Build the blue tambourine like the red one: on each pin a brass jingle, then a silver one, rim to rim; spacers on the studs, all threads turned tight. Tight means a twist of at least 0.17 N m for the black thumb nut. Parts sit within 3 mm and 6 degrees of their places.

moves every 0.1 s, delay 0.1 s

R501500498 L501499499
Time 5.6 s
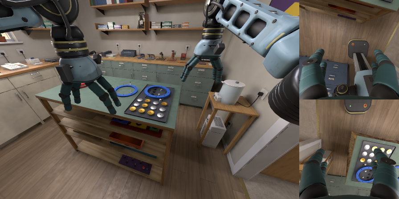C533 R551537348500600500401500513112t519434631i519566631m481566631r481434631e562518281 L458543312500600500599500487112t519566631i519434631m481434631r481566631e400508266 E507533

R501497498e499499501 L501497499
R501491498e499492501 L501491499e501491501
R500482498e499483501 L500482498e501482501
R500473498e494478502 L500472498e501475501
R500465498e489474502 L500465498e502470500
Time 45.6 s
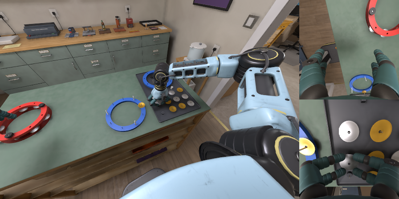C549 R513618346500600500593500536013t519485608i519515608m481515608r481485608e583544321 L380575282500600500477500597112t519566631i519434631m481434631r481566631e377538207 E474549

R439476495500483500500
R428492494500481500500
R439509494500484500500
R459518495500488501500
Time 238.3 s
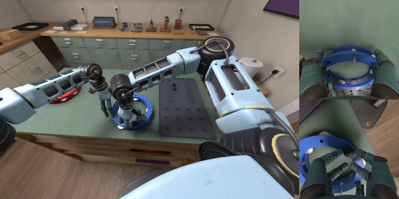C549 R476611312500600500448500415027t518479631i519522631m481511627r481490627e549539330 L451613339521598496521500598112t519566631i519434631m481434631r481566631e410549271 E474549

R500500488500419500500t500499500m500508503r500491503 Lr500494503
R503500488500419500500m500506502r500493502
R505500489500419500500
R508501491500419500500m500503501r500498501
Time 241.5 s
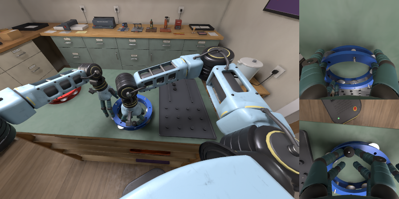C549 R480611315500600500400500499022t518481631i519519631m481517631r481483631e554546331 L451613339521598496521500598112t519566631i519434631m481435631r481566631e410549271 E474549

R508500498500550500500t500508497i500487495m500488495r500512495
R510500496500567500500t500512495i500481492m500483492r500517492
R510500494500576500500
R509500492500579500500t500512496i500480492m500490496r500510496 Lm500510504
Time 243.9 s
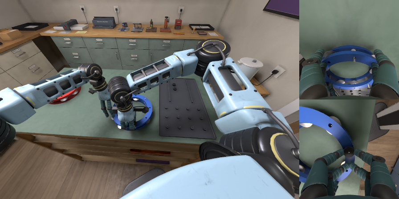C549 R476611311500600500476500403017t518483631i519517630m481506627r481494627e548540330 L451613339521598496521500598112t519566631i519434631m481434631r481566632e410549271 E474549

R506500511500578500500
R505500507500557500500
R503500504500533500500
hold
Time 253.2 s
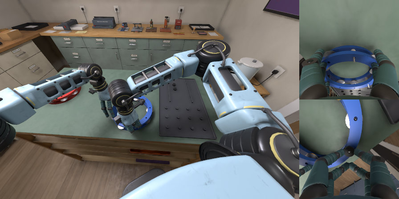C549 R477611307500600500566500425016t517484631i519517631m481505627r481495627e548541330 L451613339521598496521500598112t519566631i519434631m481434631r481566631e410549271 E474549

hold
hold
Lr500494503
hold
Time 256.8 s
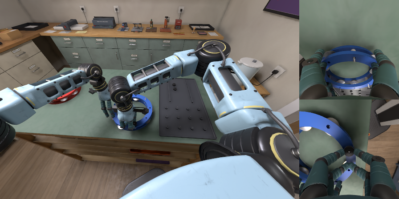C549 R476611310499600500486500401017t518484631i519517631m481505627r481495627e548541330 L451613339521598496521500598112t519566631i519434631m481434631r481566631e410549271 E474549

Ri498469483
Ri498469483
Ri498469483
Ri498469483 Lm500511504
R500500500500500500500i498469483
Ri498469483
Ri497469483
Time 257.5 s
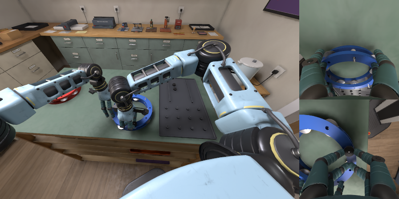C549 R476611311499600501483500401017t518484631i519517631m481505627r481495627e548541330 L451613339521598496521500598112t519566631i519434631m481434631r481566631e410549271 E474549

Ri497469483 Lm500511504r500493502
R500500500500500500500i497469483
Ri497469483
Rm500482489r500518489
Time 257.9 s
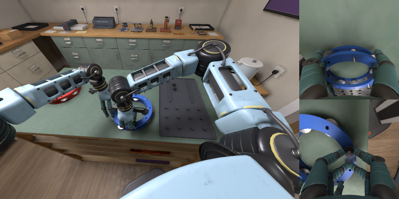C549 R476611311499600501484501401017t518484631i519517631m481505627r481495627e548541330 L451613339521598496521500598112t519566631i519434631m481434631r481566631e410549271 E474549

hold
Rt501516494i500477490m500488493r500512493
R500499500500502500500t500505499i500493498m500498498r500502498
R500499499499503499500t500499500i500501500m500504500r500496500
Rt500497500i500503500m500506500r500494500
Rt501495500i500505500m500509501r500491501
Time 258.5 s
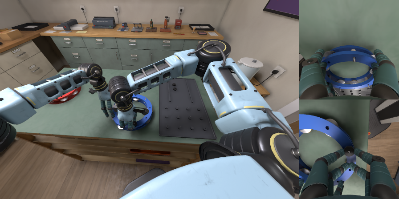C549 R476611311499600501483500401019t517483631i519518631m481507627r481493627e548541330 L451613339521598496521500598112t519566631i519434631m481434631r481566631e410549271 E474549

R500500500t501493500i500508500m500514503r500486503
Rt501493499i500504500m500513503r500487503
Rt501497500m500510503r500490503
Rt501500500 Lr500493503
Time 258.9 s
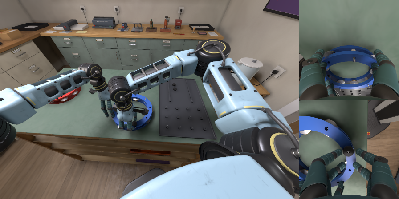C549 R476611310500600500482500402034t518475631i519524631m481520630r481480630e548541330 L451613339521598496521500598112t519566631i519434631m481434631r481566631e410549271 E474549

Rt500502500m500503501r500497501
R500498500
R500495500
R500490500
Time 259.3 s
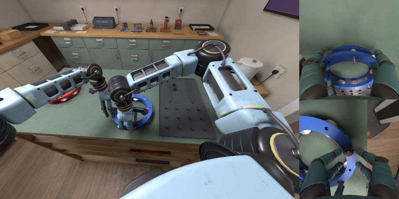C549 R476610310500600500482500402032t518476631i519524631m481524631r481476631e548541330 L451613339521598496521500598112t519566631i519434631m481434631r481566631e410549271 E474549

R500482500 Lm500511503
R500475500
R500472501
R503475504500496500500
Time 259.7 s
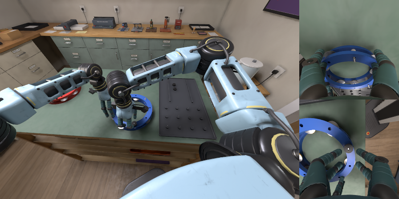C549 R476604310500600500482500402032t518476631i519524631m481524631r481476631e549538329 L451613339521598496521500598112t519566631i519434631m481434631r481566631e410549271 E474549

R516484517500483500500
R530493531500468500500
R542500543500456500500 Lr500492503
R549503547500451500500
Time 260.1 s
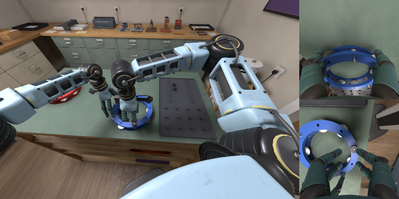C549 R483600318499600500508500400032t518476631i519524631m481524631r481476631e558539329 L451613339521598496521500598112t519566631i519434631m481434631r481567631e410549271 E474549

R551504549501449500500 Lm500511504
R553505550501449499500
R554505551501448499500e549510484
R555505552501448499500e545508482 Lr500492503
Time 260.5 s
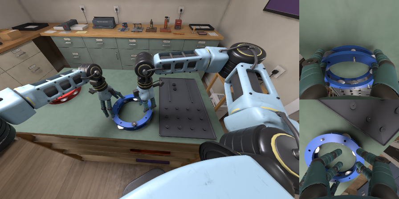C549 R497601331499600500553500415032t518476631i519524631m481524631r481476631e571542326 L451613339521598496521500598112t519566631i519434631m481434631r481566631e410549271 E474549

R556504553501448499500
R556504553501448499500
R557505554501448499500
R557505556501448499500
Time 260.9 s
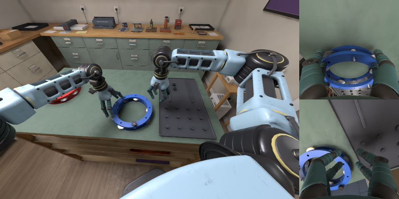C549 R514602347499600500590501456032t518476631i519524631m481524631r481476631e584545321 L451613339521598496521500598112t519566631i519434631m481434631r481566631e410549271 E474549

R558505557501448499500
R558505558501449499500
R557509558501449499500
R553514555501450499500
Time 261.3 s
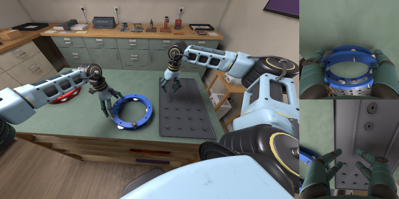C549 R532603364499600500599501510032t518476631i519524631m481524631r481476631e591548316 L451613339521598496521500598112t519566631i519434631m481434631r481566631e410549271 E474549

R541520543501458499500
R528523529501468499500e497502502
R514518516501480499500e497500502
Re498499501
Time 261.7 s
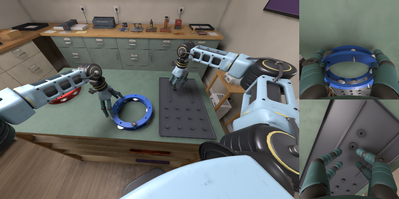C549 R545609377500600500586501551032t518476631i519524631m481524631r481476631e591550316 L451613339521598496521499598112t519566631i519434631m481434631r481566631e410549271 E474549

hold
R500501501
hold
R499500500500500500500
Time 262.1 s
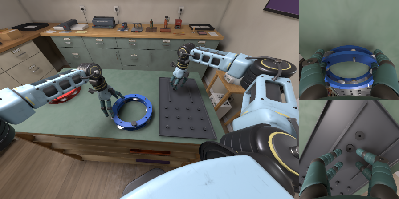C549 R546610378500600500583500556032t518476631i519524631m481524631r481476631e591549317 L451613339521598496521499598112t519566631i519434631m481434631r481566631e410549271 E474549

R500502500500499500500 Lm500512504
R503511499500493500500 Lr500492502
R505521498500488500500 Lm500512505
R505526498500489500500
R503525499 Lm500513505
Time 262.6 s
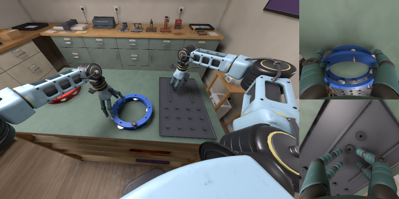C549 R547615378500600500577500564032t518476631i519524631m481524631r481476631e591550316 L451613339521598496521500598112t519566631i519434631m481433631r481566631e410549271 E474549

R501517499500497500500 Lm500513504
Lr500493503
hold
hold
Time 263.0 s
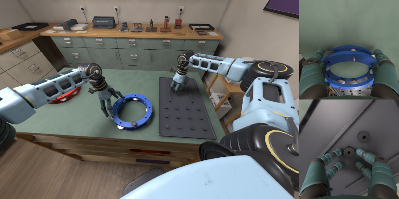C549 R547619378500600500575500566032t518476631i519524631m481524631r481476631e591551316 L451613339521598496521500598112t519566631i519434631m481434631r481566631e410549271 E474549

hold
Rt500505500i500495500m500495500r500505500
hold
Rt500505500i500495500m500495500
Rt500505500i500495500m500495500r500505500
Rt500501500i500498500m500498500r500501500
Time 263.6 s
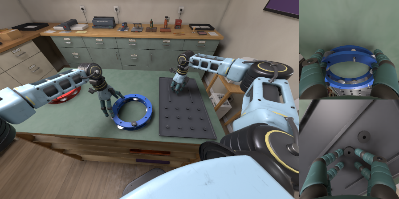C549 R548619378500600500575500566022t518481631i519520632m481518631r481481631e591552316 L451613339521598496521500598112t519566631i519434631m481434631r481566631e410549271 E474549

Rt500504498i500493497m500494498r500506498 Lm500513503
Rt500507497i500488495m500490496r500510496 Lr500492504
Rt500508497i500486495m500489496r500511496
Rt500509498m500491497r500509497 Lm500512504
R499498500i500487496 Lr500491503
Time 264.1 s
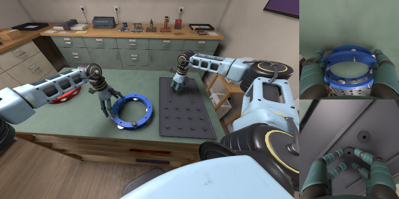C549 R548619378500600500575500566020t518482630i519518631m481511628r481489628e591552317 L451613339521598496521500598112t519566631i519434631m481434631r481567631e410549271 E474549

R499495500t500506499i500491498m500502501r500498501
R499490500t500503499i500494498m500506502r500494502
R500485500i500494498
R500480500
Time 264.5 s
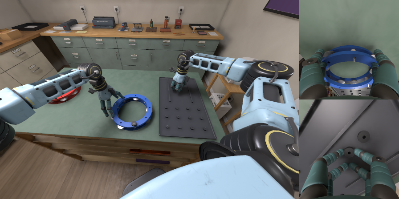C549 R547618378500600500575500566020t518482631i519519631m481510628r481489628e592551316 L451613339521598496521499598112t519566631i519434631m481434631r481566631e410549271 E474549

R499472500500496500500
R495456499500483500500
R488444495500469500500
R472447486500458500500i500493498
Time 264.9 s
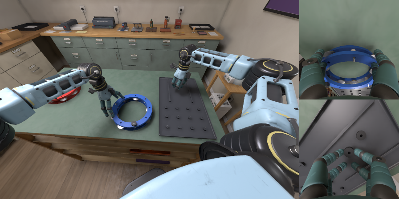C549 R547608378500600501570500572021t518482631i519519631m481513629r481487629e592549316 L451613339521598496521499598112t519566631i519434631m481434631r481566631e410549271 E474549

R455461477500453499500t500505499i500492498m500498500r500502500 Lm500513505r500492502
R441478470499451499500t500506498i500490497m500497499r500503499
R434489466499450499500t500507498i500489497m500496499r500504499e476489515
R430496464499450500500t500508497i500488496m500496498r500505498
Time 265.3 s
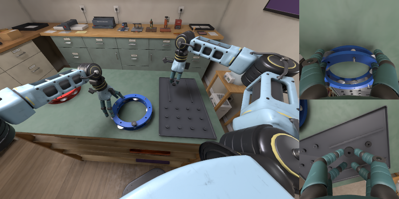C549 R534596371500600501527499596020t518482631i519518631m481511629r481489629e588546319 L451613339521598496521500598112t519566631i519434631m481434631r481566631e410549271 E474549

R428499463500450500500t500509497i500487495m500495498r500505498
R427501462500450500500 Lm500514504
R429501464499453500500t500508497m500498499
R441500470499461501500r500501500
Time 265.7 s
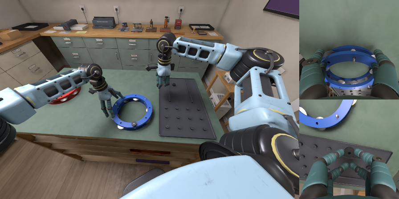C549 R512596360501600501473499596019t518483631i519518631m481507627r481493627e577544324 L451613339521598496521500598112t519566631i519434631m481434631r481566631e410549271 E474549

R456500478499472501500
R474501487499484501500
Lr500491504
Rt500505498i500491497m500503501r500497501
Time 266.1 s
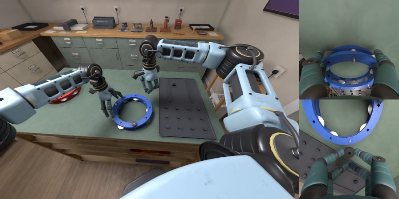C549 R498596353500600500446500584019t518483630i519518631m481507627r481493627e570543327 L451613339521598496521500598112t519566631i519434631m481434631r481566630e410549271 E474549

Rt500503499i500494498m500506502r500494502
hold
hold
R498514501
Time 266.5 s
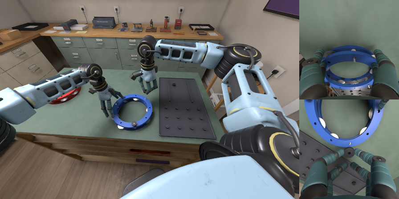C549 R498596353500600500445500583020t518482630i519519631m481512629r481488629e569543327 L451613339521598496521500598112t519566631i519434631m481434631r481567631e410549271 E474549

R497527501 Lm500513504
R497534501
R498532500e499507501 Lr500490503
R499522500e498504501
